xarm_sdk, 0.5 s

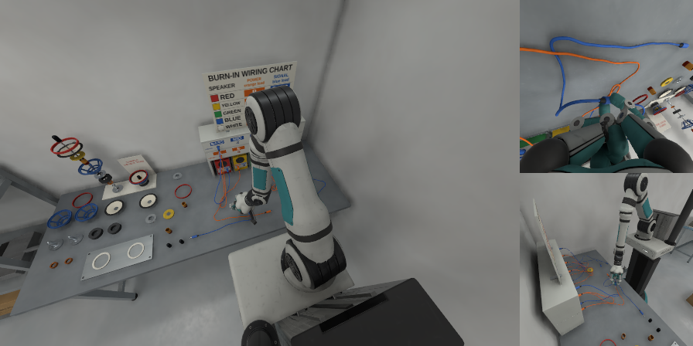R 439 139 84, 34 41 -85, 63 57 53, 25, tips 0 39 59, -15 10 71, 13 3 141, -8 6 141, 11 0 74. Base. Camera 12 163 918, 57 -20 -80, -33 -94 0
arm.set_servo_cartesian([438.8, 139.2, 83.5, 148.0, -3.9, 134.3])
arm.set_gripper_position(136)
arm.move_thumb(0.0, 38.9, 59.4)
arm.move_index(-14.7, 9.9, 71.1)
arm.move_middle(13.0, 3.1, 140.5)
arm.move_ring(-8.0, 5.7, 140.7)
arm.move_little(10.9, 0.5, 74.5)
base.move(0.0, 0.0, 0.0)

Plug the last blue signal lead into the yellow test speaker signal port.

arm.set_servo_cartesian([516.2, 60.6, 76.7, 147.2, 1.2, 111.7])
arm.set_gripper_position(56)
arm.move_thumb(0.0, 36.9, 82.7)
arm.move_index(5.9, -2.1, 23.6)
arm.move_middle(-0.7, 0.9, 134.6)
arm.move_ring(5.9, 2.0, 132.4)
arm.move_little(-4.7, 4.8, 19.5)
